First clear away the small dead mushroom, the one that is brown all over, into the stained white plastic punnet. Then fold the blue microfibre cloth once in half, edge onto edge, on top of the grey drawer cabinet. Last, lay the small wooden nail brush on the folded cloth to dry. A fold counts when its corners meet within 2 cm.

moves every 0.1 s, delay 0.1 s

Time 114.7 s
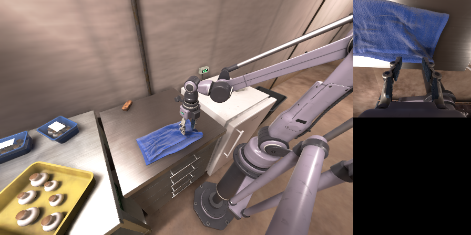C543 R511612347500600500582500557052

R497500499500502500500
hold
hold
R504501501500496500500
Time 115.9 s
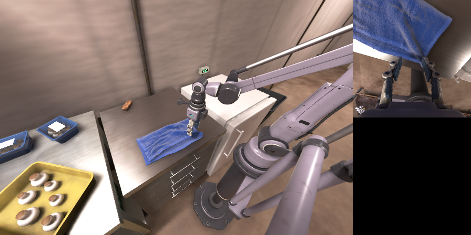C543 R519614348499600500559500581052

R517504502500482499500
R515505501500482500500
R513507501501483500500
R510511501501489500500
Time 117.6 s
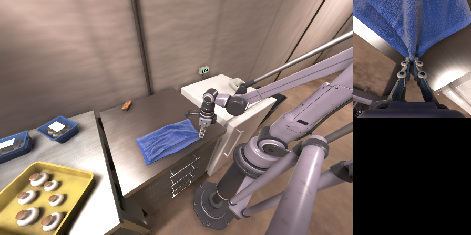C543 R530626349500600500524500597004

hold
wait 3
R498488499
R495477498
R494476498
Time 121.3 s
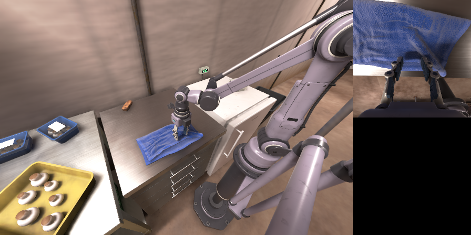C543 R502622345500600500583500556046

R494508498
R498502499
hold
R500500500
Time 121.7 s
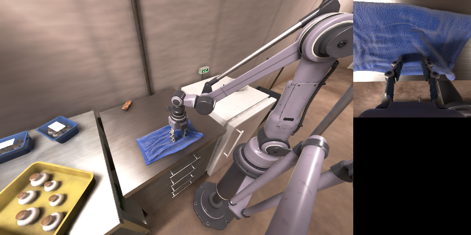C543 R499625344500600500585500552046

hold
R500502500
R500505500
R500506500
R500505500
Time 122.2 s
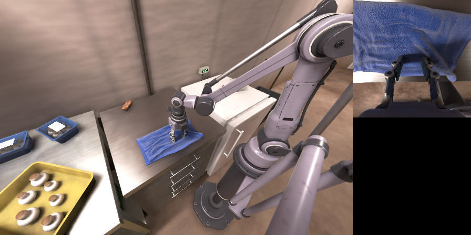C543 R499626344500600500585500552046

R500500500
hold
hold
hold
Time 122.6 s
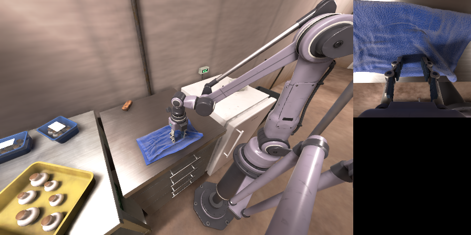C543 R499626344500600500585500552046

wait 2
R500498500500500500460
R500496500500500500490
R500497500500500500490
R500499500500500500490
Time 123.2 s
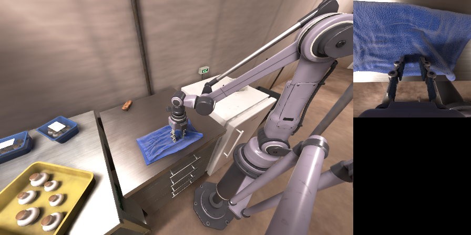C543 R499625344500600500585500552036

R500500500500500500490
R500500500500500500490
R500500500500500500490
R500500500500500500490
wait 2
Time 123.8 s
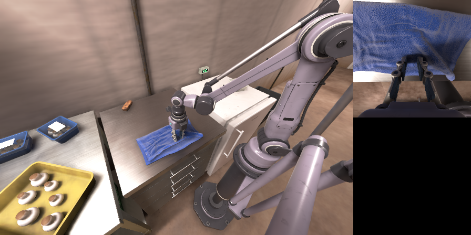C543 R499625344500600500585500552026

R500500500500500500490
R500500500500500500492
R500500500500500500486
hold
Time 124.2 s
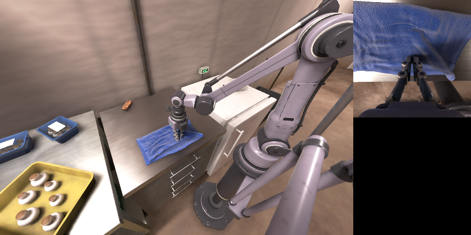C543 R499625344500600500585500552000

hold
R500500500500500500540
R500500500500500500540
R500500500500500500540
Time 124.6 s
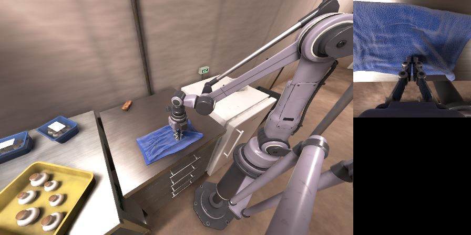C543 R499625344500600500585500552011

R500500500500500500521
hold
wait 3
R500503500
R500505500
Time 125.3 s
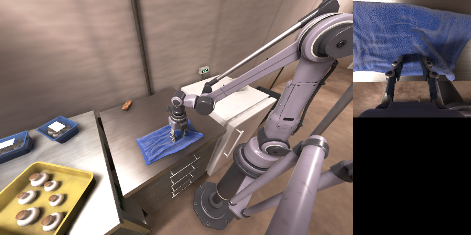C543 R499625344500600500585500552044

hold
hold
hold
R500501500500500500490
R500501500500500500490
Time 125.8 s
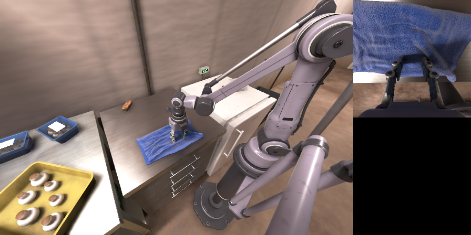C543 R499626344500600500585500552043

R500500500500500500490
R500500500500500500490
R500501500500500500490
R500501500500500500490
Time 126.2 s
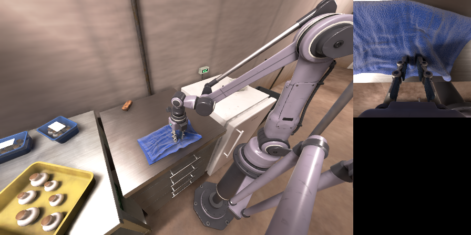C543 R499626344500600500585500552024

R500501500500500500490
R500501500500500500490
R500501500500500500493
R500501500500500500493
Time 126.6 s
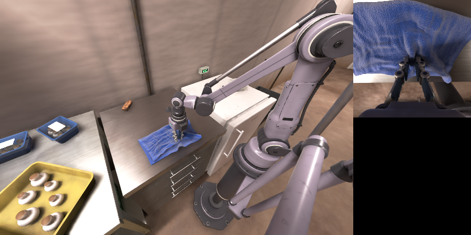C543 R499626344500600500585500552014

R500501500500500500494
R500501500500500500495
R500501500500500500495
hold
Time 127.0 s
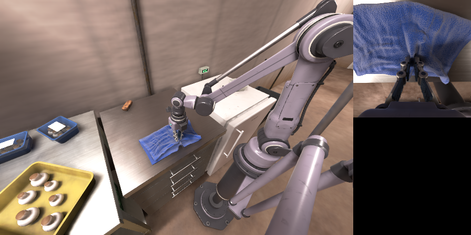C543 R499626344500600500585500552008

hold
R500498500
R500496500
R501497500
hold
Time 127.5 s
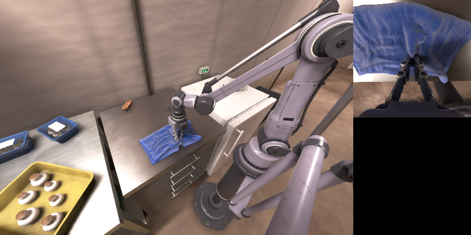C543 R499625344500600500585500552008

hold
hold
R500500500500500500530
hold
hold
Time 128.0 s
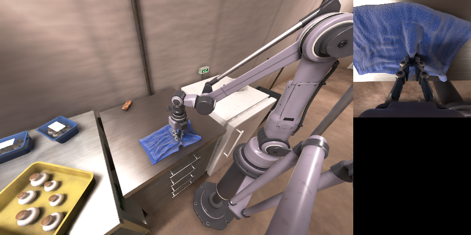C543 R499625344500600500585500552017

hold
hold
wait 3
R501496501
R501492501500501500500
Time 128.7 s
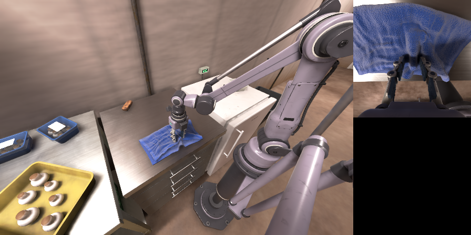C543 R499625344500600500585500552038

hold
hold
R500500500
hold
R501500500500500500462
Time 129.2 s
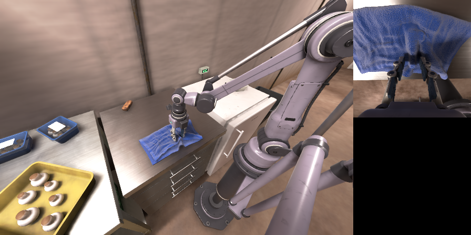C543 R500623344500600500586500552038

hold
R500500500
hold
hold
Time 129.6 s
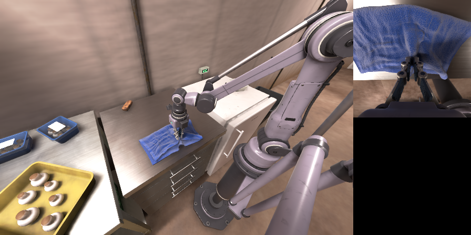C543 R500623344500600500586500552005

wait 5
R501493498
R501486496
R502488493
R503492491
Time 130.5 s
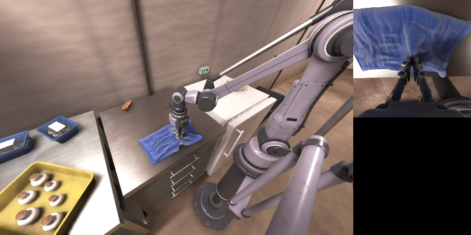C543 R500620343500600500586500552005

R503496494
hold
hold
R500500500500500500535
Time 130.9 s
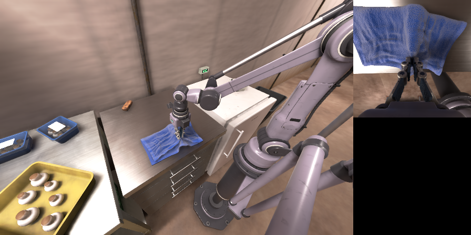C543 R501618341500600500586500552005

hold
hold
hold
hold
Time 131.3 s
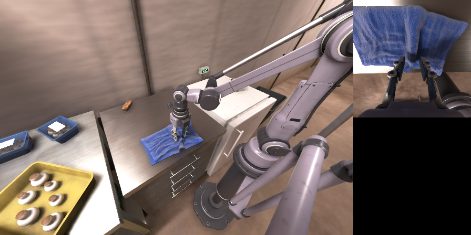C543 R501618341500600500586500552040

hold
R509492501
R519486502
R531492505
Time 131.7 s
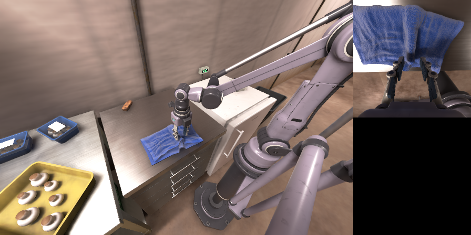C543 R504615341500600500586500552040

R539501507
R536505506
R527505505
R515503503
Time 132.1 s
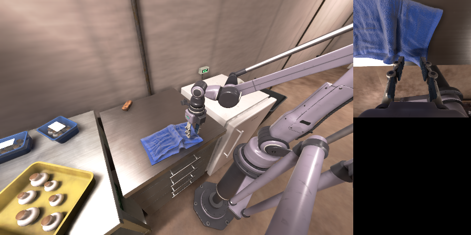C543 R518615344499600500586500552040

R505501501
hold
hold
R496501508
R493503518
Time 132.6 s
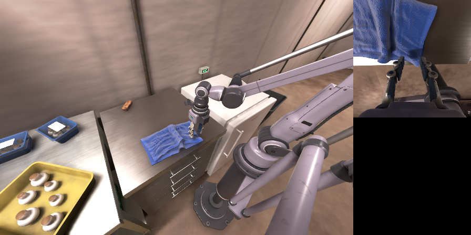C543 R521616344500600500586500552040

R490505525
R489507527
R490511523
R493514517
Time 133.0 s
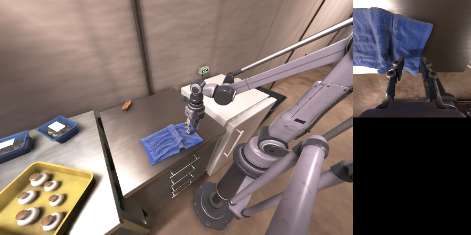C543 R517618354500600500586500552040

R495515511
R497514506
R499509502
hold
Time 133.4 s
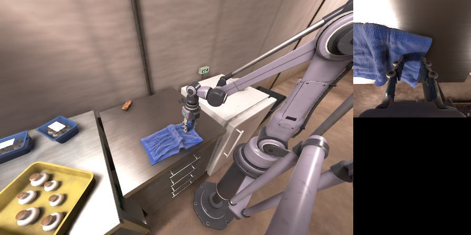C543 R515624359500600500586500552040

hold
hold
R500501500
R500504500
R500505500
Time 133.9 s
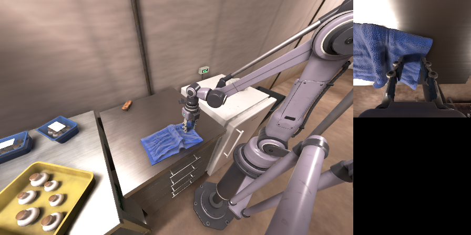C543 R515625359500600500586500552040

R500505500
R500500500
hold
hold
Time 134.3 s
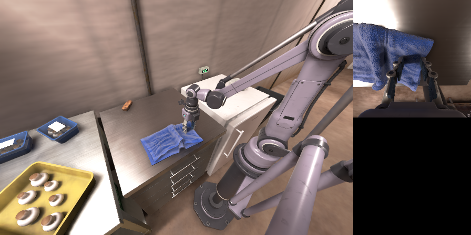C543 R515626359500600500586500552040

hold
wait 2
R503501501500498500500
R506501503500497500500
R509501504500496500500
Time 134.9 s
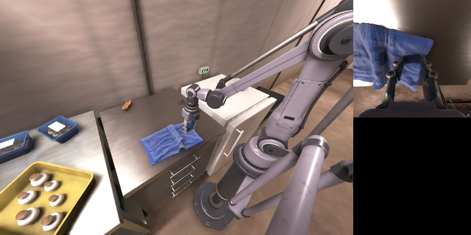C543 R515626360500600500585500553040

R510501504500495500500
R510501504500495500500
R509501504500495500500
hold
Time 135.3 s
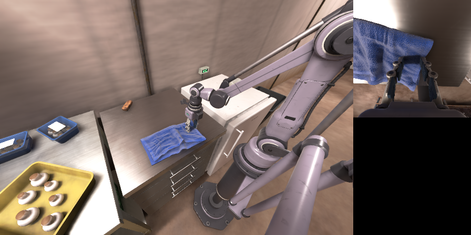C543 R519626361500600500581500558040

hold
hold
R501490499
R501479496500501500500
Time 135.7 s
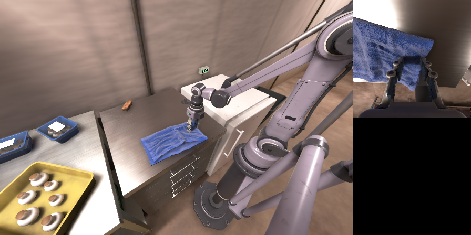C543 R520626362499600500580500561040

R502475487500502500500
R503477479500502500500
R503482477500502500500
R502488480
